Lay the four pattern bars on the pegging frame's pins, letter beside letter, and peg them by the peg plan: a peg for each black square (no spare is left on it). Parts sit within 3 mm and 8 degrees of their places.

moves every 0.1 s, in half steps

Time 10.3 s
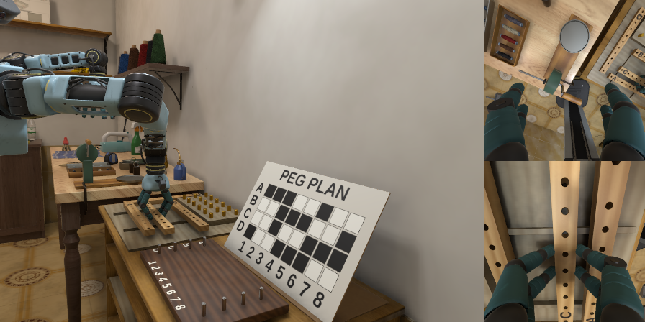C508 R432585511500600500413500451023t519482630i519521631m481521631r481481630e441495443 L357510585500600500583500445112t519566631i519434631m481434631r481566631e281468579

R502446492
R513440468
R527442439
R540458409
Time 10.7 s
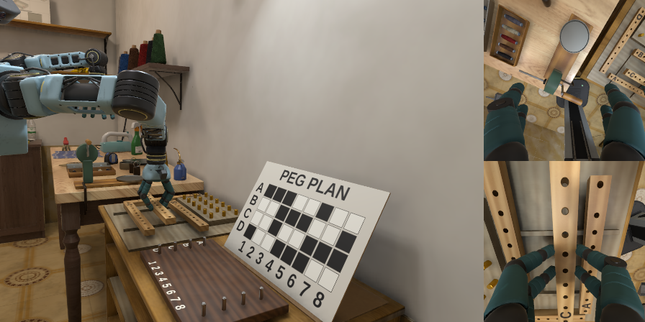C508 R434576507500600500413500451023t519482630i519521631m481521631r481481630e439494435 L356510585500600500583500445112t519566631i519434631m481434631r481566631e281468579

R550474391
R556488381e446524385
R557496377498502500500e440522395
R557498375
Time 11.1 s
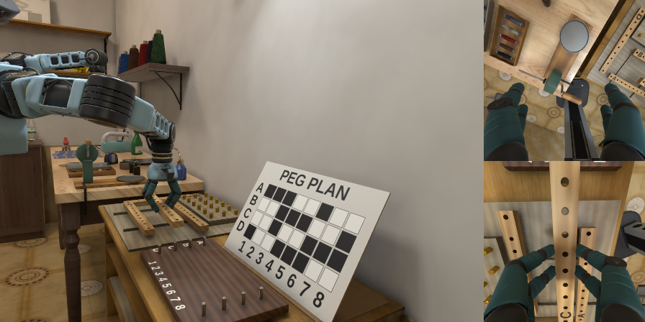C508 R443572489500600501413500451023t519482630i519521631m481521631r481482630e431498415 L357510585500600500583500445112t519566631i519434631m481434631r481566631e281467580

R559500375
R559498373
R559500373e433518435
R557500373e437514445
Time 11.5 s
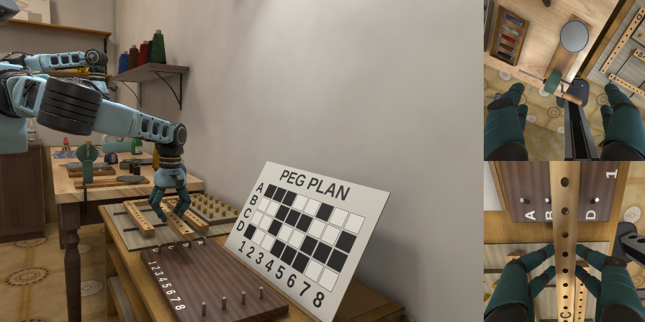C508 R453573468500600501413500451023t519482630i519521631m481521631r481482630e419501402 L357510585500600500583500445112t519566631i519434631m481434631r481566631e281467580

R557500375i500466482m500467482e443512455
R557498373e451506465
R559498375e459504473
R559498373e466504479
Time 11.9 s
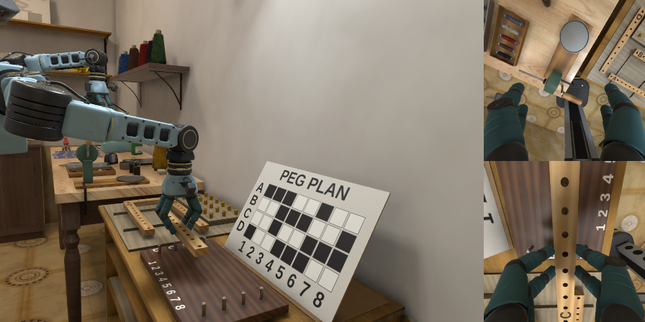C508 R463573448499600500413500451023t519481630i519521631m481521631r481481630e410503395 L357510585500600500583500445112t519566631i519434631m481434631r481566631e281467580

R557500375e474504485
R556500379498502498500e484500490
R550502389e494500496
R540506411e500502500
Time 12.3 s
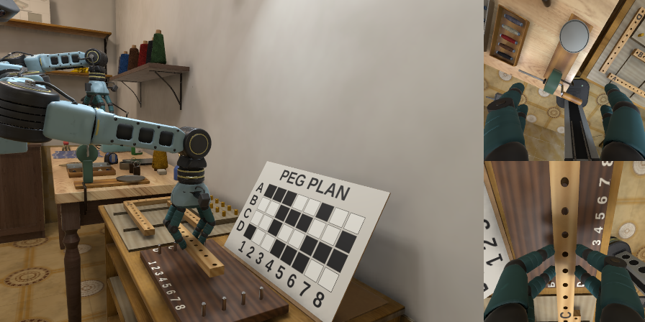C508 R473573428499600500412500452023t519481630i519521631m481521631r481481630e407504393 L357510585500600500583500445112t519566631i519434631m481434631r481566631e281467580

R529510435
R517514462
R508514482
R502512494
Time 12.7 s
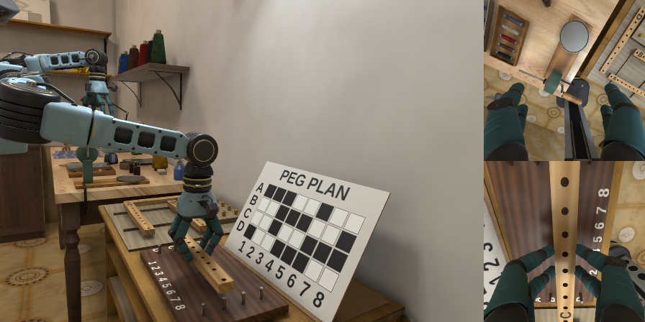C508 R477575420500600500412500452023t519481630i519521631m481521631r481481630e407504393 L357510585500600500583500445112t519566631i519434631m481434631r481566631e281467580

R498508498
hold
hold
hold
hold
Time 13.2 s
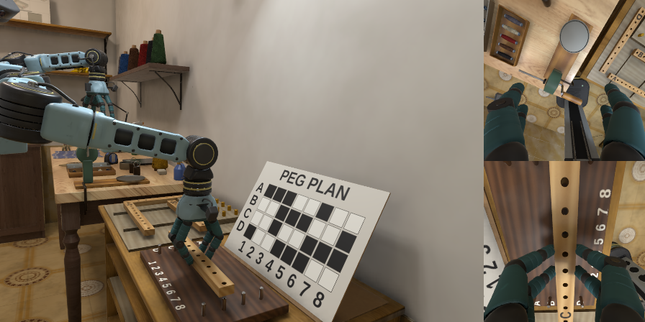C508 R477577420500600500412500452023t519481630i519521631m481521631r481481630e407504393 L357510585500600500583500445112t519566631i519434631m481434631r481566631e281467580

hold
R498500500
R498504500500498500500
R498506502
R496508502
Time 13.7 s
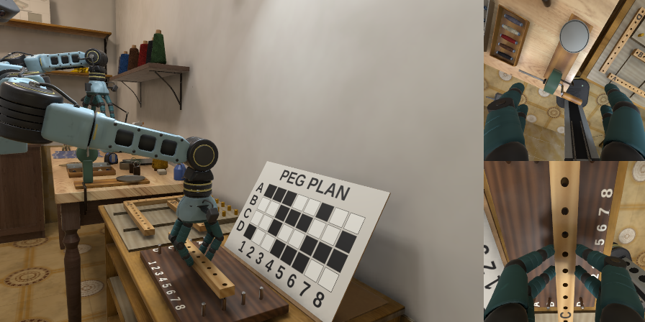C508 R477578420500600500413500451023t519481630i519521631m481521631r481481630e408504394 L357510585500600500583500445112t519566631i519434631m481434631r481566631e281467580

R496510500
R496510498
R498510498
R498510500
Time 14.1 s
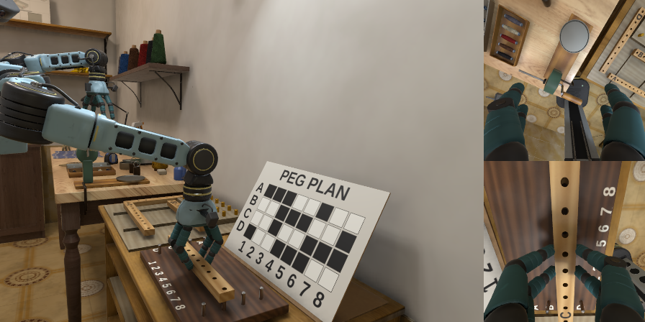C508 R477580420500600500413500451023t519481630i519521631m481521631r481481630e408504394 L357510585500600500583500445112t519566631i519434631m481434631r481566631e281467580

R498510500t500519492
R498510500
R498510500
R498510500
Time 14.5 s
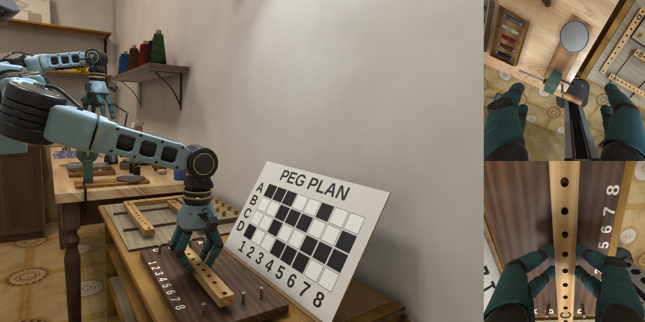C508 R477582420500600500413500451023t519481630i519521631m481521631r481481630e409504394 L357510585500600500583500445112t519566631i519434631m481434631r481566631e281467580

R498510500
R496510500
R496510500
R498510500
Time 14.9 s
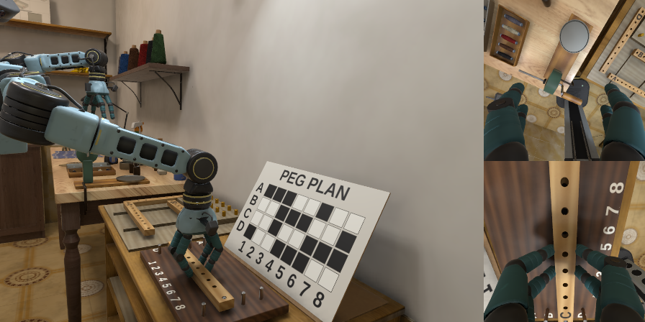C508 R477584420500600500413500451023t519481630i519521631m481521631r481481630e409504394 L357510585500600500583500445112t519566631i519434631m481434631r481566631e281467580

R498508498t500510497i500482493m500482493r500517494
Rt500501500i500501500m500501500r500501500
Rt500498500i500502500m500502500r500498500
Rt500496500i500504500m500504500r500496500
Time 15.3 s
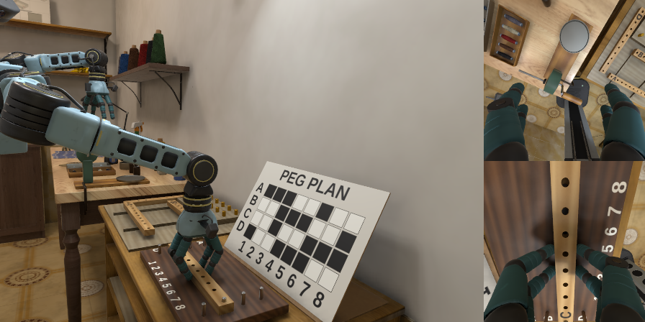C508 R477585420500600500413500451028t519479630i519524631m481524631r481479631e409504395 L357510585500600500583500445112t519566631i519434631m481434631r481566631e281467580

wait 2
Rt500498500r500497500
Rt500498500
Rt500498500
Rr500498500
hold
Rt500499500
Ri500501500
hold
R498496500
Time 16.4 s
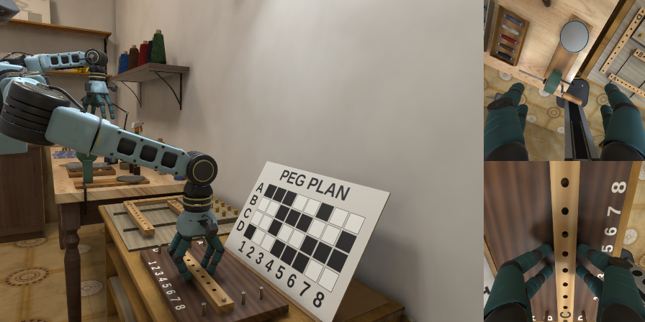C508 R477585420500600500413500451036t519474631i519526631m481526631r481474631e409504395 L357510585500600500583500445112t519566631i519434631m481434631r481566631e281467580

R498478500e496504498
R494458504e486502492
R479438528
R461430557
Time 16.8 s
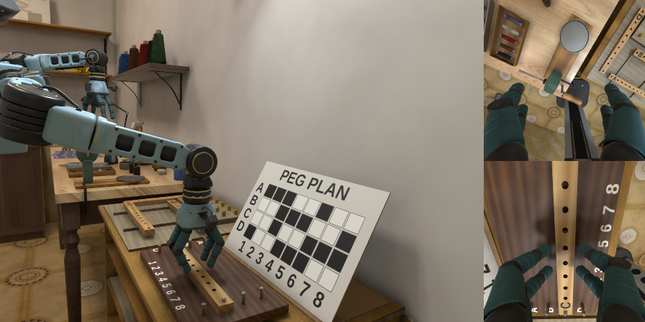C508 R476580421500600500413500451036t519474631i519527631m481526631r481474631e407505394 L357510585500600500583500445112t519566631i519434631m481434631r481566631e281467580

R442444585
R428464606e494496496
R420484616e504498502
R418492622502498502500e512504508
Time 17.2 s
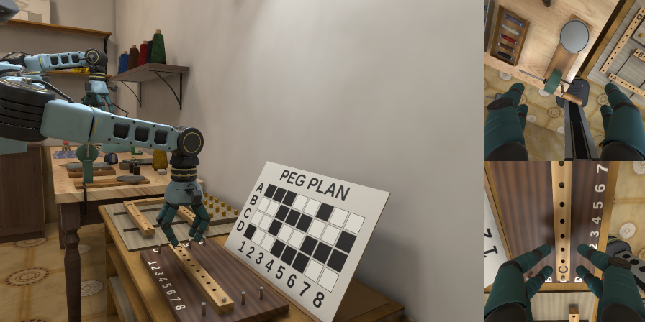C508 R466573437501600499413500451036t519474631i519527631m481526631r481474631e405503392 L356510585500600500583500445112t519566631i519434631m481434631r481566631e281467580

R416496622e524498514
R417498624e534496519
R414500622e545496527
R417500624e557496539
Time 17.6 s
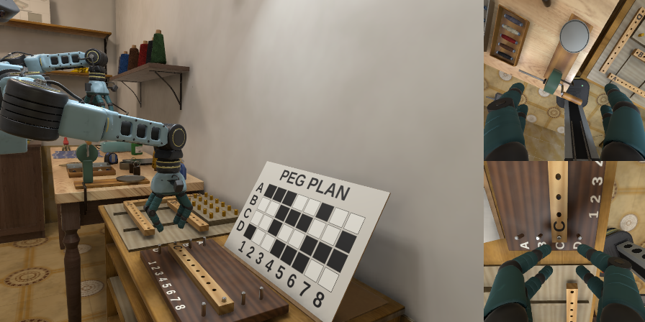C508 R453572457501600499413500451036t519474631i519527631m481526631r481474631e410503395 L357510585500600500583500445112t519566631i519434631m481434631r481566631e281467580

R417498624e567492551
R416498622e575486564
R414498622e582482580
R414498622502498502500
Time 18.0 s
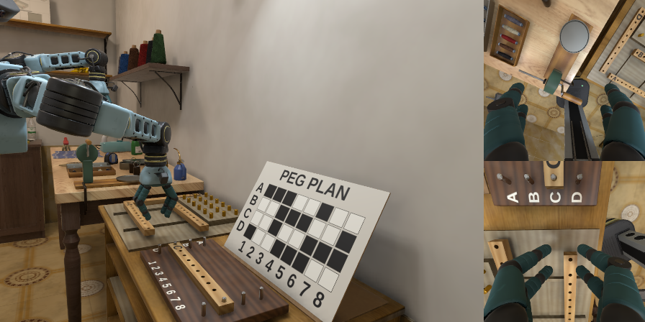C508 R440572477501600499413500451036t519474631i519527631m481526631r481474631e422501405 L357510585500600500583500445112t519566631i519434631m481434631r481566631e281467580

R414500622
R416500622
R418502620
R422506612e553472643
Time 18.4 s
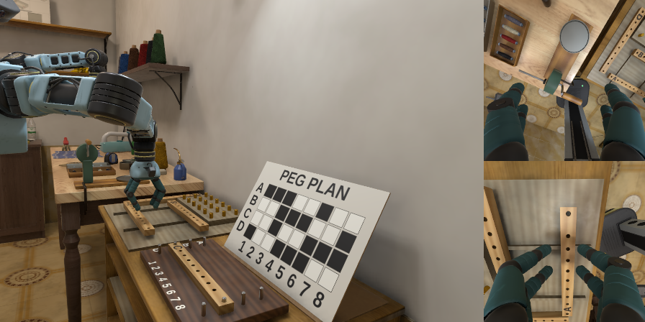C508 R427573497501600499413500450036t519474631i519527631m481526631r481474631e435496425 L357510585500600500583500445112t519566631i519434631m481434631r481566631e281467580

R436516587e536480619
R453524561e522490588
R473526533e511500552
R486524512e503502530
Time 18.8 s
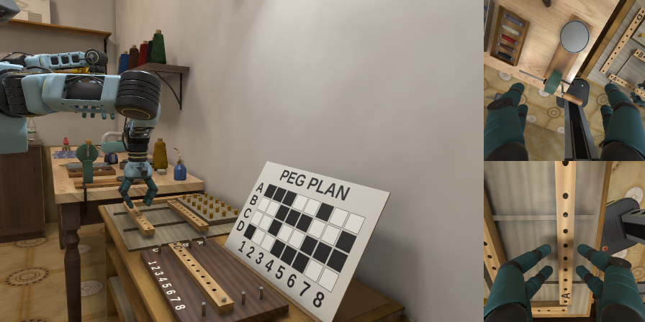C508 R419576509500600499413500450036t519474631i519527631m481526631r481474631e440494441 L356510585500600500583500445112t519566631i519434631m481434631r481566631e281467580

R496516502
R498510500
hold
hold
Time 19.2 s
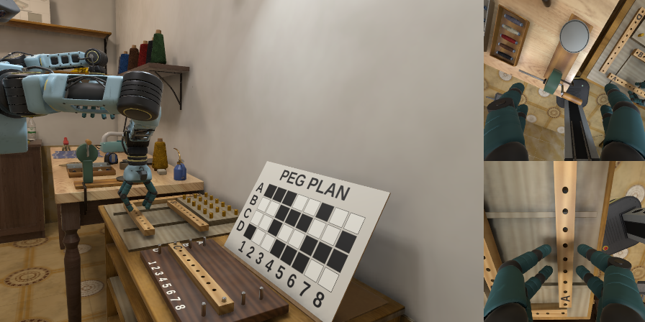C508 R418578510500600500413500450036t519474631i519527631m481526631r481474631e441494443 L356510585500600500583500445112t519566631i519434631m481434631r481566631e281467580

hold
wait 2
R496512498
R496526498
R496536498
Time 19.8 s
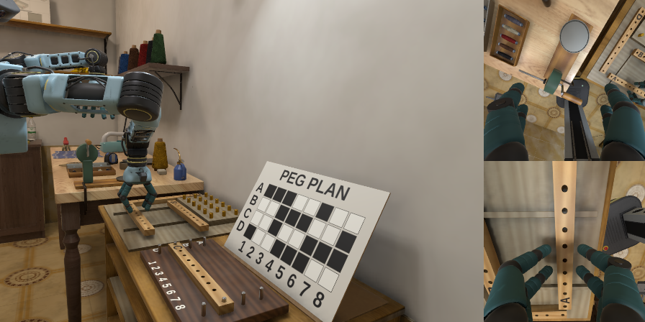C508 R418580510500600500413500450036t519474631i519527631m481526631r481474631e441495443 L356510585500600500583500445112t519566631i519434631m481434631r481566631e281467580

R498536498500502500500
R498530498
R498522498
R498514498
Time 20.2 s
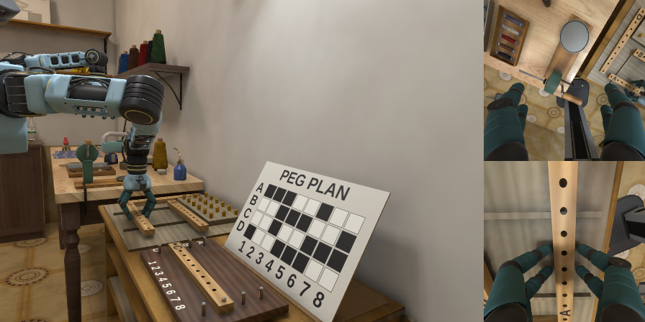C508 R418586510499600500413499451036t519474631i519527631m481526631r481474631e441496445 L357510585500600500583500445112t519566631i519434631m481434631r481566631e281467580

R498508500
hold
hold
hold
Rt500504500i500495500m500496500r500505500
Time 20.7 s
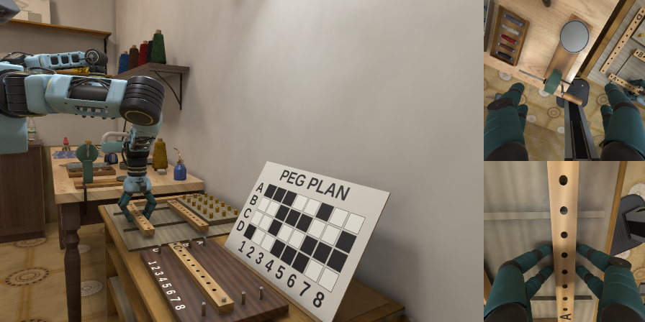C508 R418587510500600500413500451036t519474631i519527631m481526631r481474631e441497446 L356510585500600500583500445112t519566631i519434631m481434631r481566631e281467580

R498498498
Rm500496500
Rt500504500i500495500m500496500r500504500
Ri500495500m500496500r500505500
Rt500499500i500499500m500499500r500501500
